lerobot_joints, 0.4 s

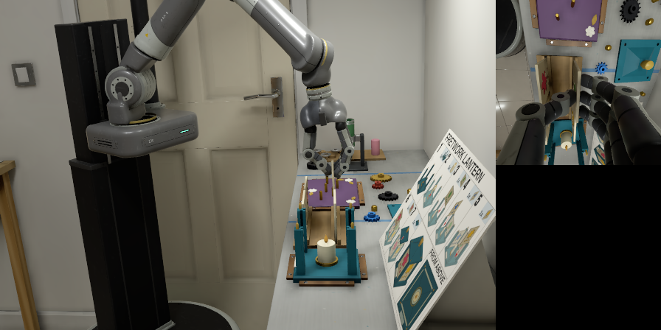R joints -31 36 -25 97 11 52 -54, 652 144 151, 12 8 -99, 82 55 14, 0, tips 0 -14 175, 30 9 178, 0 9 178, -30 9 178. Torso joints 762. Base. Camera 1419 -973 568, -66 70 -28, 74 67 -7
{"j1.pos": -31.0, "j2.pos": 35.8, "j3.pos": -25.0, "j4.pos": 96.8, "j5.pos": 11.2, "j6.pos": 52.4, "j7.pos": -53.6, "grip.pos": 0, "thumb_x.pos": 0.0, "thumb_y.pos": -13.5, "thumb_z.pos": 175.3, "index_x.pos": 30.3, "index_y.pos": 8.6, "index_z.pos": 178.0, "middle_x.pos": 0.0, "middle_y.pos": 8.9, "middle_z.pos": 177.8, "ring_x.pos": -30.3, "ring_y.pos": 9.2, "ring_z.pos": 177.5, "t1.pos": 761.7, "forward.pos": 0.0, "left.pos": 0.0, "turn_left.pos": 0.0}

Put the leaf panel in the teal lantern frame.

{"j1.pos": -32.8, "j2.pos": 34.7, "j3.pos": -27.4, "j4.pos": 96.3, "j5.pos": 10.8, "j6.pos": 55.0, "j7.pos": -54.5, "grip.pos": 0, "thumb_x.pos": 0.0, "thumb_y.pos": 7.4, "thumb_z.pos": 164.9, "index_x.pos": 30.3, "index_y.pos": -3.1, "index_z.pos": 173.2, "middle_x.pos": 0.0, "middle_y.pos": -2.8, "middle_z.pos": 172.9, "ring_x.pos": -30.3, "ring_y.pos": -1.0, "ring_z.pos": 172.9, "t1.pos": 761.6, "forward.pos": 0.1, "left.pos": 0.0, "turn_left.pos": 0.0}
